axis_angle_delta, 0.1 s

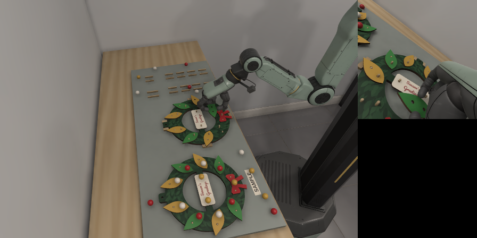R 512 166 924, 3 0 -100, 93 36 2, 18, tips 23 31 129, 23 82 131, 8 53 78, -14 50 70. Base. Camera 410 901 1636, 23 -65 -72, -95 -30 -3

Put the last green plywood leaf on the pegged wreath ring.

position: -2.7 3.4 -0.1; rotation: 0.03 0.07 1.00 8.5; gripper: 0.2; thumb: 0.0 0.2 -0.1; index: 0.0 -0.3 -0.2; middle: 0.0 -0.1 0.0; ring: 0.0 0.0 0.0
base: 0.0 0.0 0.0
